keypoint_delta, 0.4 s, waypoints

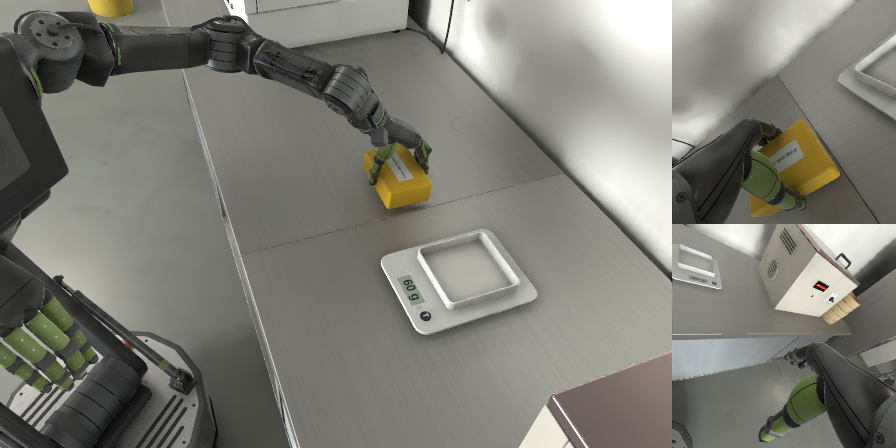R -308 497 314, 0 100 0, 90 0 -43, 96, tips 15 -12 123, 21 106 124, 4 106 125, -13 107 122, -28 104 102. L 122 690 806, 0 100 0, -95 0 -33, 88, tips 15 4 125, 21 -102 125, 4 -97 126, -13 -97 122, -28 -105 101. Camera 737, 0 72 70, 100 0 0

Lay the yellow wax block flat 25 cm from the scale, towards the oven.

R500500500500500500500500500 L500514500513500505486500496t501468501i499516503m501514499r501505501l500500500
